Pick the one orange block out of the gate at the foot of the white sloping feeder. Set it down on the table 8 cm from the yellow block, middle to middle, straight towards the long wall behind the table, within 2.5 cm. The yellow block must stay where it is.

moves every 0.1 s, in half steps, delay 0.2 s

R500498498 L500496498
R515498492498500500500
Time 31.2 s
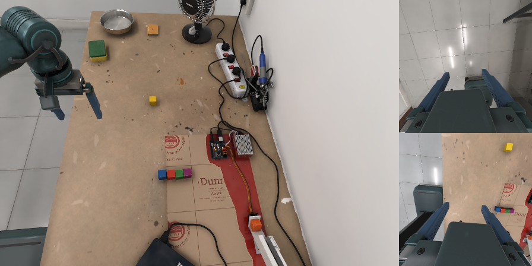C559 R438633336501600500600499510080e422570316 L264633418500600500600500510080e266570392

R540498484496500500500
R569496475494500499500
R590496465490500499497
R601496460488500499500
R605496461488500499500 L498498498
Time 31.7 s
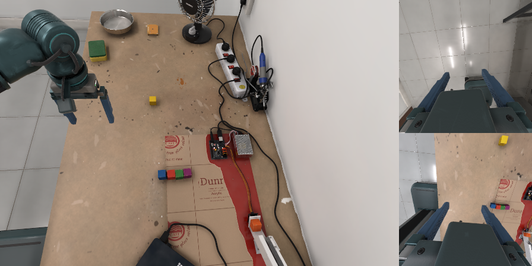C559 R452633331501600495600500510077e434570315 L264633418500600500600500510080e266570392

R605496461488500499500
R603494461488500497500
R603494461488500497500
R603492461490500499497
R603492461490500499500
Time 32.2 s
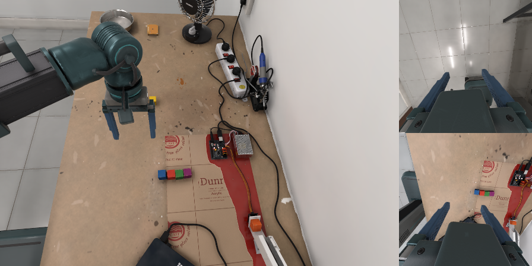C559 R477632322502599485600500510077e453570315 L264633418500600500600500510080e266570392

R603492461488500497496
R603490461488498497500
R603490461488498497496
R603490461488500499500
R603490461488500499500
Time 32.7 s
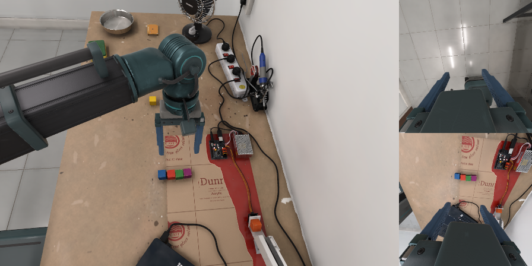C559 R505631312503597475599500510072e479570314 L264633418500600500600500510080e266570392

R603490461488500497500
R601488460488500497500
R601488460488500499500
R603488461490500499497
R603488461490500497500
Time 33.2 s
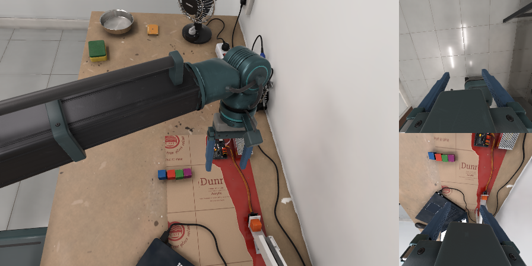C559 R535629301503593464599500510072e510570312 L264633418500600500600500510080e266570392

R603486461488500497496
R588486465490500499500
R567488473492500499500
R538490482
R515494492498498498500
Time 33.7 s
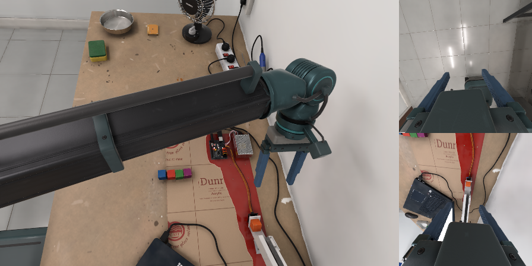C559 R560626292504590456600501510068e534570310 L264633418500600500600500510080e266570392

hold
hold
hold
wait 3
R498498498 L498500498
R498506498e502510500 L498508498e500510500
